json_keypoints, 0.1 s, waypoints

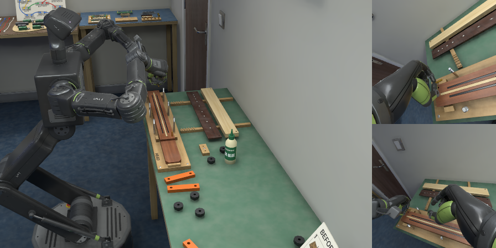R 438 28 232, -1 70 -71, 100 2 0, 7, tips 15 31 124, 16 62 125, 7 44 74, -10 41 66, -21 39 60. L 457 221 84, 0 0 -100, -98 -21 0, 0, tips 18 -37 106, 19 -52 108, 7 -44 65, -10 -42 58, -22 -41 52. Base. Camera 271 -1687 916, 15 86 -48, 99 -17 0
{"right": {"points": [439.4, -57.0, 317.3, 424.4, 27.3, 232.1, 451.0, 27.8, 232.1], "thumb": [14.8, 31.3, 123.9], "index": [15.7, 61.9, 125.2], "middle": [6.5, 44.0, 74.5], "ring": [-9.6, 40.7, 65.7], "little": [-21.4, 39.3, 59.8]}, "left": {"points": [456.7, 220.1, 203.9, 446.9, 218.5, 83.9, 466.5, 222.7, 83.9], "thumb": [17.7, -36.6, 105.9], "index": [19.5, -51.8, 108.0], "middle": [6.7, -44.1, 65.0], "ring": [-9.7, -41.6, 57.6], "little": [-21.9, -41.4, 51.9]}, "base": [0.0, 0.0, 0.000]}

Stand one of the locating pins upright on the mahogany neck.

{"right": {"points": [439.1, -53.6, 315.8, 424.5, 29.7, 229.7, 450.3, 30.2, 229.7], "thumb": [14.9, 31.3, 123.9], "index": [14.9, 61.0, 125.1], "ring": [-9.6, 40.7, 65.8], "little": [-21.2, 39.3, 59.8]}, "left": {"points": [454.6, 209.6, 253.4, 444.6, 208.3, 133.4, 464.2, 212.4, 133.4], "thumb": [18.5, -40.2, 103.9], "index": [20.1, -48.1, 105.9], "middle": [6.6, -44.1, 64.9], "ring": [-9.8, -41.7, 57.5], "little": [-21.1, -40.0, 53.1]}, "base": [-0.1, 0.6, 0.000]}
